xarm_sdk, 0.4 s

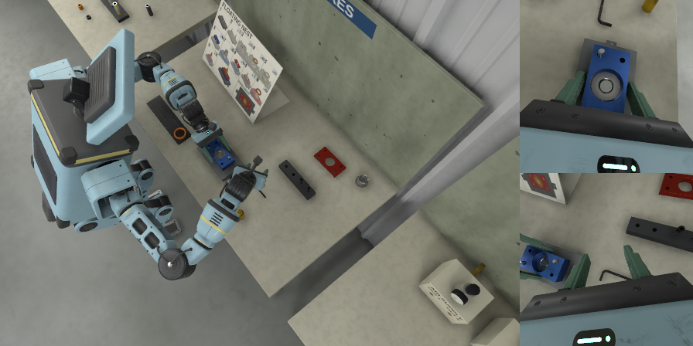R 531 -415 122, 52 39 -76, 59 -81 0, 58. L 452 -246 46, 6 -70 -71, -100 -10 1, 71. Base. Camera 314 -874 1390, 16 33 -93, 85 -53 -4
right.set_servo_cartesian([530.5, -414.6, 122.3, -179.7, -40.5, 36.1])
right.set_gripper_position(448)
left.set_servo_cartesian([452.3, -245.8, 45.6, 178.9, -44.7, -83.7])
left.set_gripper_position(547)
base.move(0.0, 0.0, 0.0)

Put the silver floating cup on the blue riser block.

right.set_servo_cartesian([530.5, -414.6, 122.4, -179.7, -40.5, 36.1])
left.set_servo_cartesian([451.9, -244.7, 65.4, 178.9, -44.8, -83.7])
